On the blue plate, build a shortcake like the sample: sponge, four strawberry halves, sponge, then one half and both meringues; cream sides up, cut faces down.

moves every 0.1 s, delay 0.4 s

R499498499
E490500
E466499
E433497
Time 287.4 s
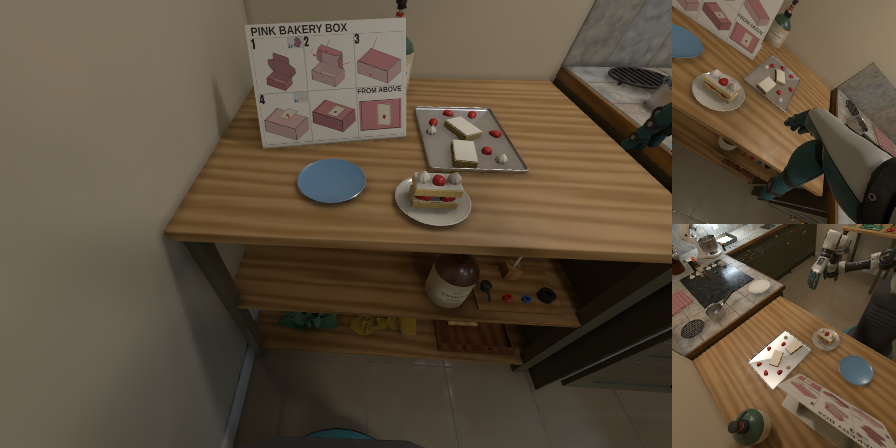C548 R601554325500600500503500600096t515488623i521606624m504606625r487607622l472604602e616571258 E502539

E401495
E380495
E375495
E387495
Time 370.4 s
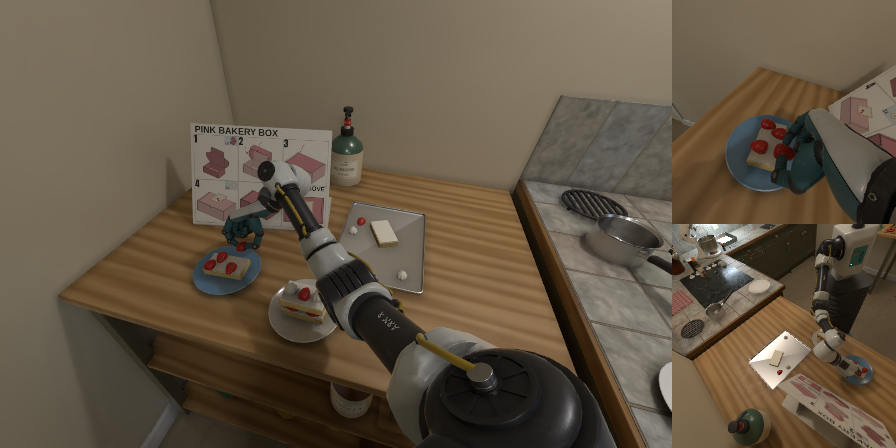C539 R440630382484590459404495528009t517528606i518560609m507544569r490541561l478540556e507602326 E455537

R500506498
hold
hold
hold
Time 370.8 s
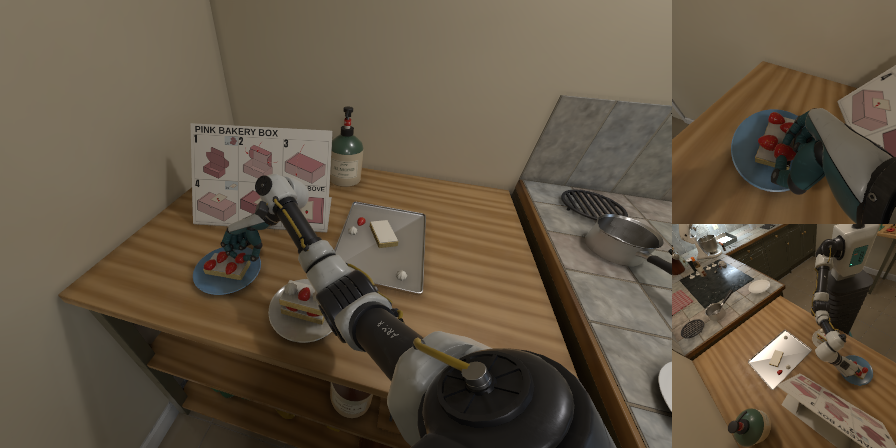C539 R440637379484589458404496528009t517528606i518560609m507544569r490541561l478540556e507605324 E455537

Ri501497498
Rt500499500i500502499m500500502r500500502l501500501
Rt499497500i499507499l501499503
Ri499509499m499500504r500500502
Rt500498500r500500502l500499503
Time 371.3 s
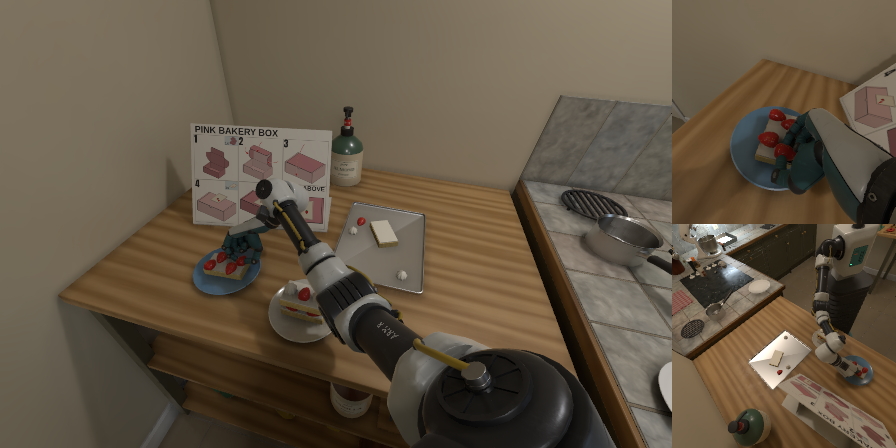C539 R440639379484589458404496528009t517528606i518560609m507544569r490541561l478540556e507605324 E455537

hold
Rm500500501r500500501
Rr500499501
R500496499
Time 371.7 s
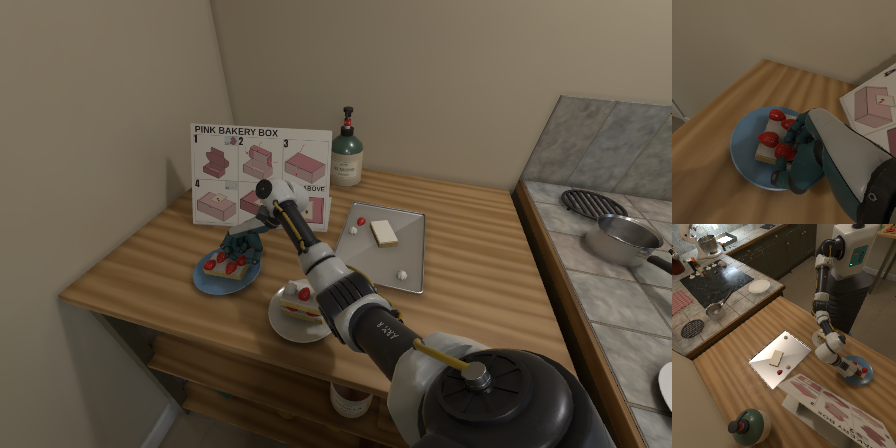C539 R440639379484589458404496528015t517525606i517566608m506544572r490541564l479539558e507605324 E455537

R500492499
R500487498
R500484498
R500480498
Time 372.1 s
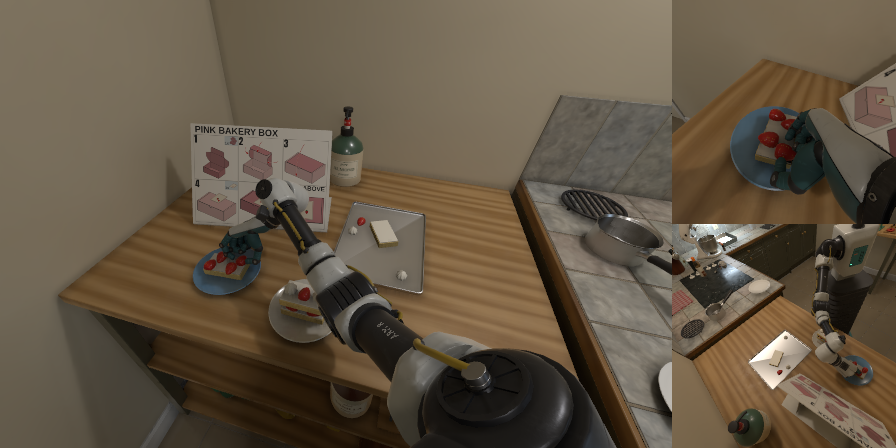C539 R440639379484589458404496528017t517524606i517570607m506544574r490541566l479539560e507605324 E455537

R500476499
R500473499
R501472498
R500476498
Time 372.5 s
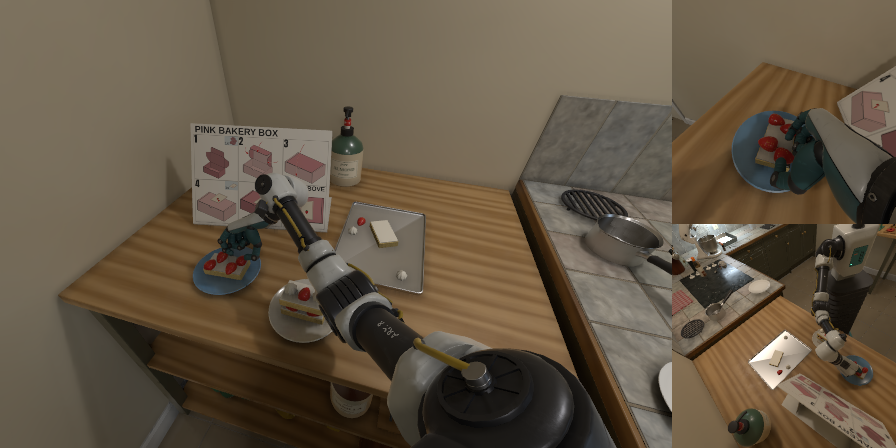C539 R440634379484589458404496528017t517524606i517570607m506544574r490540566l479539560e507605324 E455537

hold
R500495499
hold
hold
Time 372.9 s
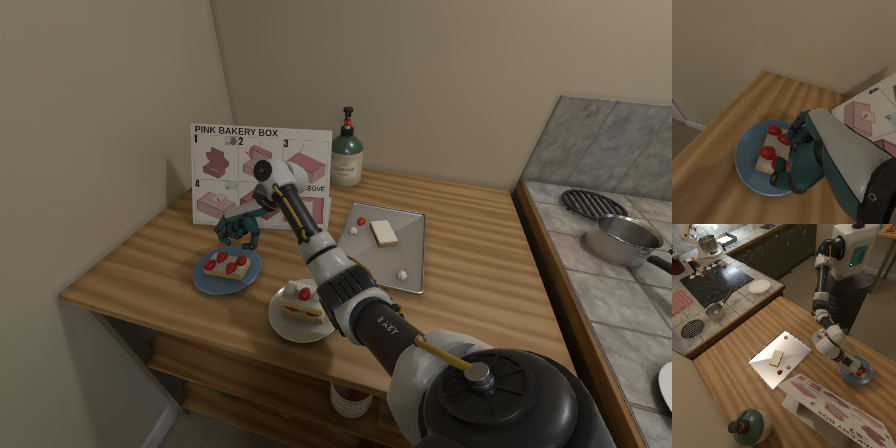C539 R440624379484589458404496528017t517524606i517570607m506544574r490540566l479539560e507603326 E455537

Rt500499501i500501502
Rt500494509i498508511
Rt502482517i497521517
Rt499471515i499528513
Rt498471507i500522505
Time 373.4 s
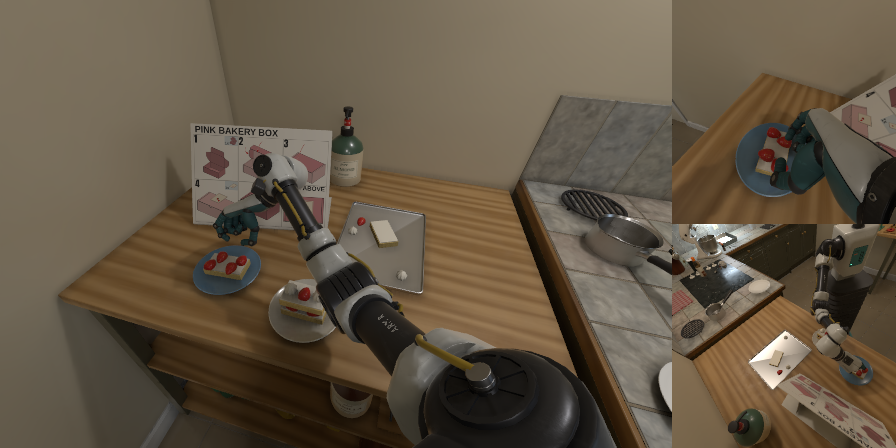C539 R440623379484589458404496528017t517524606i517570607m506544574r490540566l479539560e507602326 E455537

Rt498483500
Rt498493499i500506499
Rt499497499
hold
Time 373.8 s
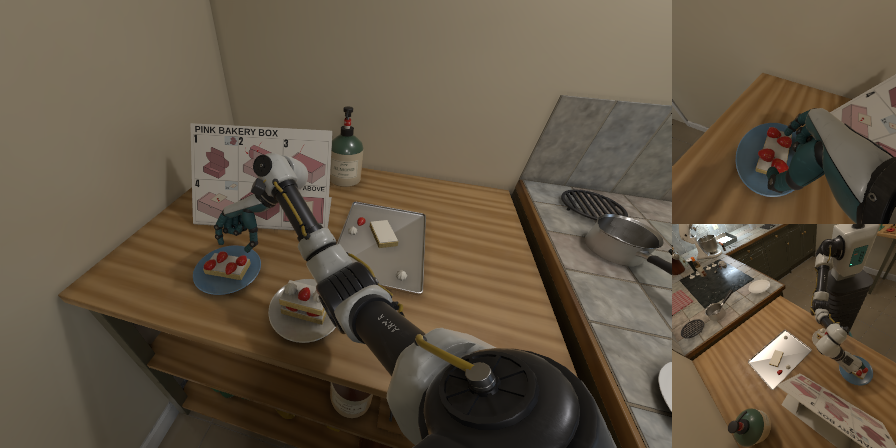C539 R440623379484589458404496528047t518506623i514592625m506544574r490540566l479539560e507602326 E455537

hold
hold
hold
hold
hold
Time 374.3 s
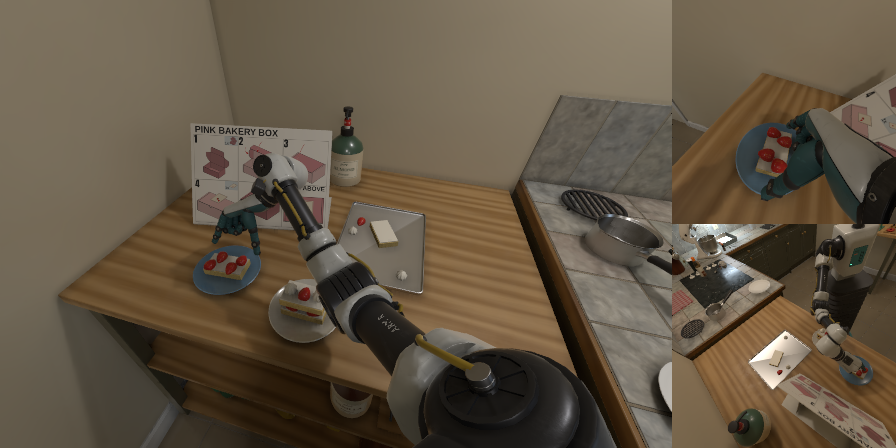C539 R440623379484589458404496528071t515488623i515604624m506544574r490540566l479539560e507602326 E455537

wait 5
R505498499500504500500t500508502i500496501
R512498500500509500500t500517501i500488501
R519499502500514500500t500516501i500488500
R524499503501517500500i500492499
R526499503501519500500
R526498502500520500500i500498500
R526498502500520500500
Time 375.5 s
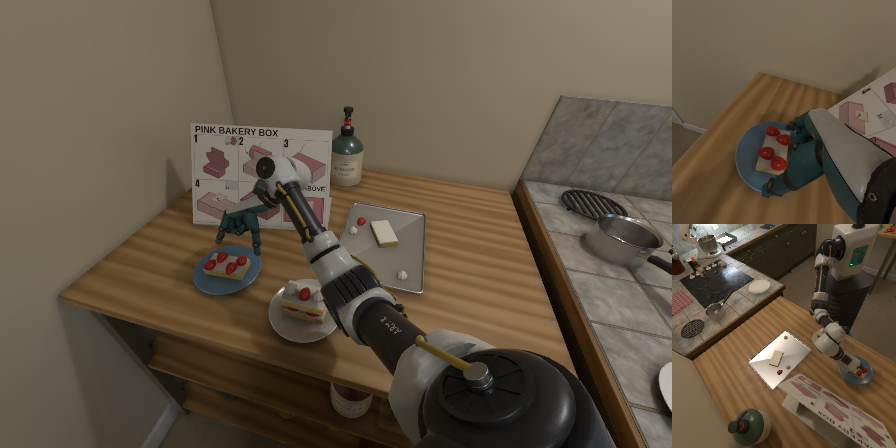C539 R442623380482589459406496534060t515496624i515598626m506544574r490540566l479539560e510604326 E455537

R526499502500519500500
R527499503500520500500
R526499503500520500500
R526498502500520500500
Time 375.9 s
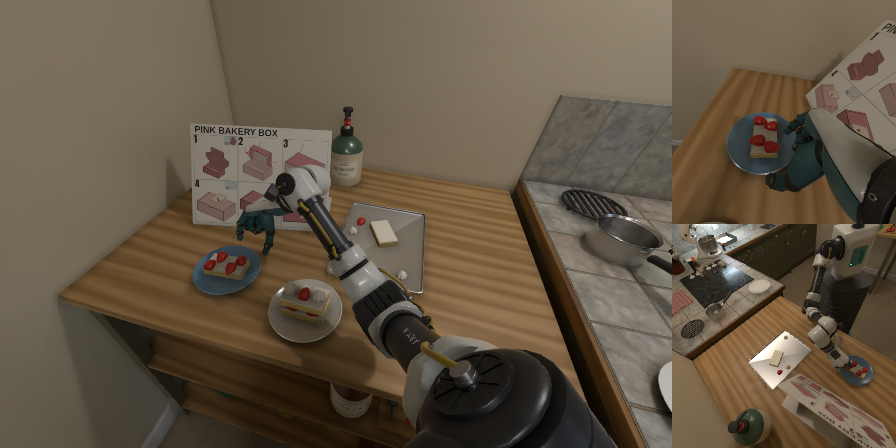C539 R451623382472590466418496556046t515505624i515589625m506544574r490540566l479539560e525611323 E455537

R526499502500519500500
R526499502500519500500
R525499503500520500500
R525499503501520500500
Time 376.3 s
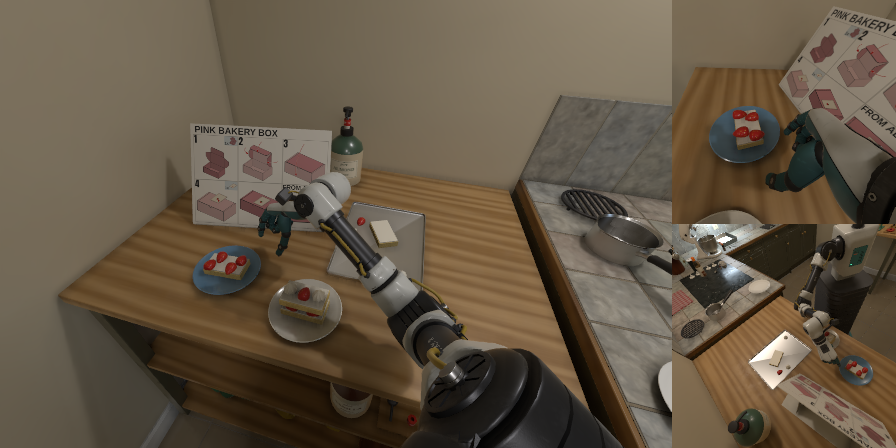C539 R462623384464590475437496577046t515505624i515588625m506544574r490540566l479539560e541613319 E455537

R525499502501520500500
R526499502500520500500
R526498503500520500500
R525498503500520500500
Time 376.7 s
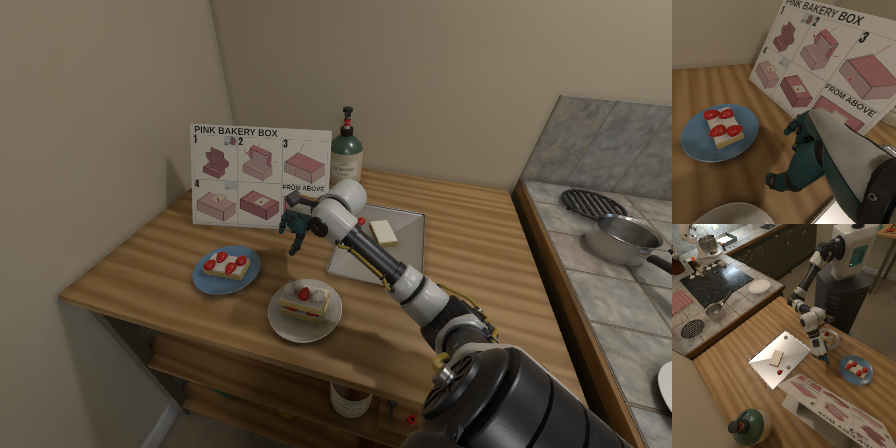C539 R472623386458590486460496592046t515505624i515588625m506544574r490540566l479539560e555611316 E455537

R524499503500520500500
R525500503500520499500
R525500503500521499500
R525498503500520499500
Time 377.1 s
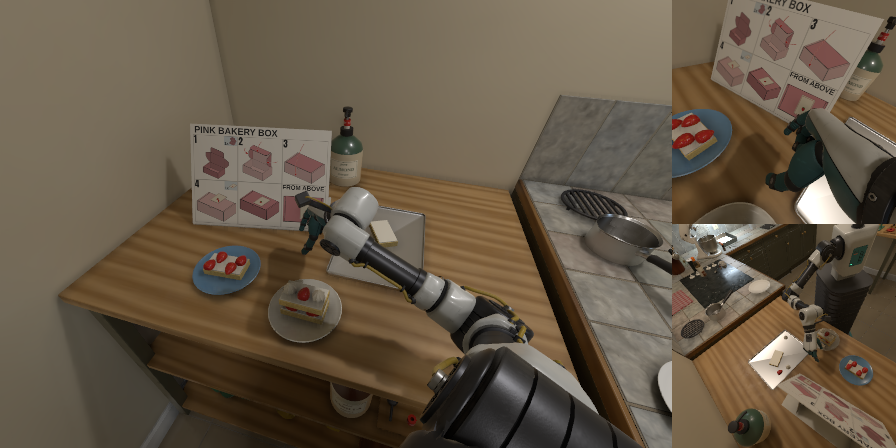C539 R482623388456590499487495599046t515505624i515588625m506544574r490540566l479539560e566607313 E455537

R524499503500520500500
R525499503500520499500
R524499503500520499500
R524499503500520499500
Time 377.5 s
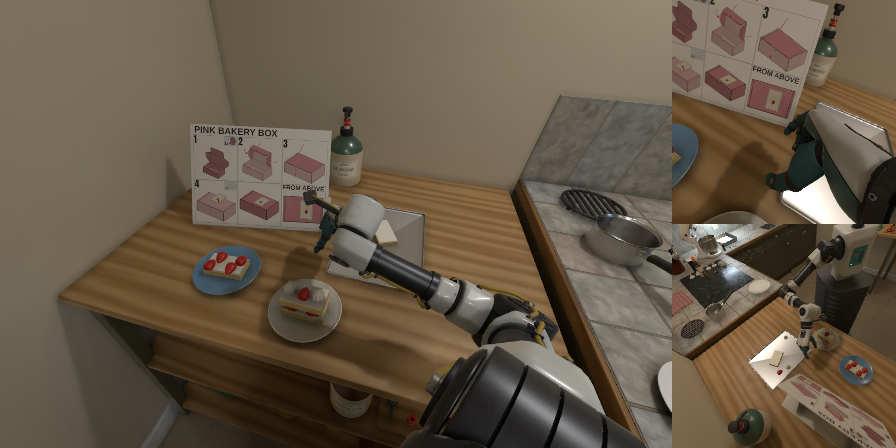C539 R493623390457590511515495599046t515505624i515588625m506544574r490540566l479539560e572603312 E455537

R524499503500521500500
R524499504500521500500
R524499504500520499500
R524499504500520499500
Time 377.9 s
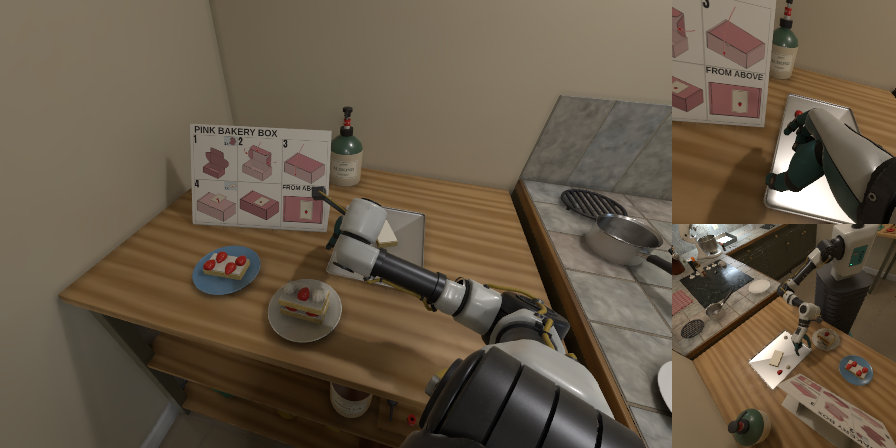C539 R503623392462590522542495591046t515505624i515588625m506544574r490540566l479539560e575601312 E455537

R524499504500520499500
R524499504500520499500
R524499504500521499500
R524499504500521499500
